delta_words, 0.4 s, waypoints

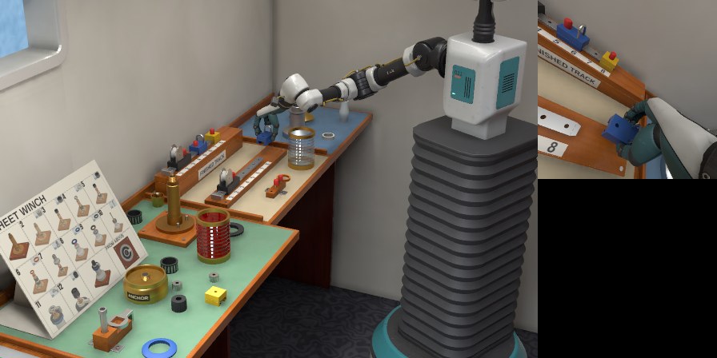R -5 1034 2602, 1 100 0, -84 0 54, 32, tips 15 23 124, 24 70 125, 7 70 125, -10 43 55, -22 42 51. Base. Camera 1113, 0 42 91, 100 0 0

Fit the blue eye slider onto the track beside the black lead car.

R right 2 down 32 near 29 ccw 9 close 15t503531489i498484495m499485494r500500500l500500500 B500500500
